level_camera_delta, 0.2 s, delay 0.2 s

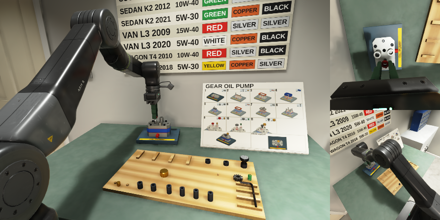R -65 289 898, 0 100 0, -16 0 -99, 19. Base. Camera 410, -1 28 96, 100 5 0

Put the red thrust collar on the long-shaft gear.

R499518500500500500481 B500500500
